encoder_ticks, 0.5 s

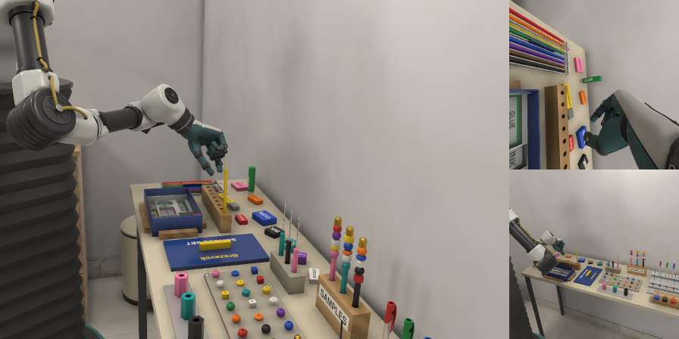R joints -25 37 118 -3 -56 8, 351 -432 121, 8 -52 -85, 99 17 -1, 10, tips 15 29 124, 15 65 126, 7 43 74, -10 40 66, -22 39 59. Torso joints 433. Base. Camera -505 -1279 494, 74 61 -29, 65 -76 5
1768,2466,3395,2009,1407,2134,10,15,29,124,15,65,126,7,43,74,-10,40,66,-22,39,59,433,0,0,2048

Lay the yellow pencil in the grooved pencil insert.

1812,2332,3270,1546,1240,2230,10,15,29,124,16,65,126,7,43,74,-10,40,66,-22,39,59,433,0,0,2048
